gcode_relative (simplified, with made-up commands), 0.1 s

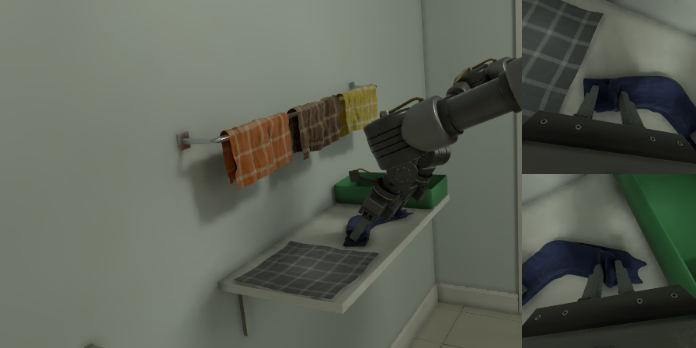R 603 -137 843, 57 -10 -82, -17 -99 0, 23. L 627 56 844, 57 6 -82, 11 -99 0, 38. Base. Camera 41 1253 1339, 57 -79 -23, -82 -56 -12

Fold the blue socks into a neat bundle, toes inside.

T1 G91 G1 X-0.9 Y-1.9 Z0.0 A0.0 B0.0 C0.0 S39.1
T2 G91 G1 X-0.3 Y1.7 Z0.0 A0.0 B0.0 C0.0 S41.2
